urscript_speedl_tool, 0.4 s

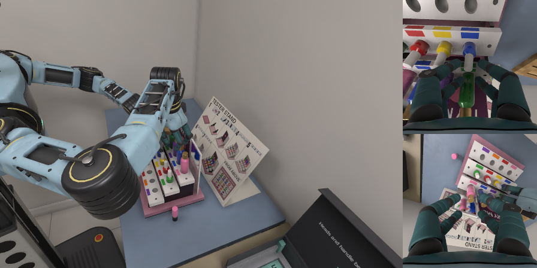R -50 457 548, 10 99 11, -74 0 67, 30, tips 18 -23 131, 19 23 131, -19 23 131, -19 -23 131. L -120 616 711, 41 91 12, -39 5 92, 28, tips 18 21 131, 19 -23 131, -19 -18 131, -19 17 131. Base. Camera 767, 4 61 79, 100 -7 0

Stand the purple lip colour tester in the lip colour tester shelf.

speedl(in_tool([0.000, 0.000, 0.000, 0.00, 0.00, 0.00]), a=5) # right
rq_move(187) # right
set_thumb([0.000, 0.000, 0.000]) # right
set_index([0.000, 0.000, 0.000]) # right
set_middle([0.000, 0.000, 0.000]) # right
set_ring([0.000, 0.000, 0.000]) # right
speedl(in_tool([-0.012, 0.006, -0.065, 0.00, 0.00, 0.00]), a=5) # left
rq_move(197) # left
set_thumb([0.000, 0.000, 0.000]) # left
set_index([0.000, 0.007, 0.000]) # left
set_middle([0.000, 0.000, 0.000]) # left
set_ring([0.000, 0.000, 0.000]) # left
set_base([0.000, 0.000, 0.000])
